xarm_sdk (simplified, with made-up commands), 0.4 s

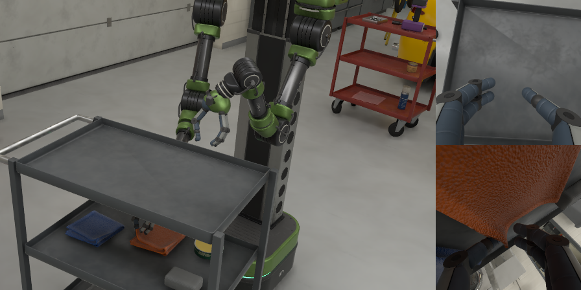R 661 -53 561, 71 34 -62, -1 88 47, 17, tips 0 -18 146, 12 16 147, -12 16 147. L 610 159 974, 42 5 -90, 13 -99 0, 40, tips 0 29 146, 12 -28 147, -12 -28 147. Camera 1776 926 1637, -76 -47 -44, -56 82 8
right.set_servo_cartesian([661.3, -53.3, 561.3, 142.9, 38.8, 155.0])
right.set_gripper_position(116)
right.move_thumb(0.0, -18.3, 145.6)
right.move_index(11.5, 16.0, 146.9)
right.move_middle(-11.5, 16.0, 146.9)
left.set_servo_cartesian([609.8, 159.4, 974.1, 179.9, -25.2, 7.6])
left.set_gripper_position(270)
left.move_thumb(0.0, 29.2, 145.8)
left.move_index(11.5, -27.7, 146.7)
left.move_middle(-11.5, -28.3, 146.7)

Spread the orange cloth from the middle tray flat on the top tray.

right.set_servo_cartesian([661.0, -58.6, 558.7, 142.8, 38.8, 155.0])
right.set_gripper_position(9)
right.move_thumb(0.0, -10.4, 145.6)
right.move_index(11.5, 6.7, 147.0)
right.move_middle(-11.5, 6.7, 147.0)
left.set_servo_cartesian([609.8, 159.2, 974.2, 179.9, -25.2, 7.6])
left.set_gripper_position(274)
left.move_thumb(0.0, 29.5, 145.8)
left.move_index(11.5, -28.2, 146.4)
left.move_middle(-11.5, -28.3, 146.6)
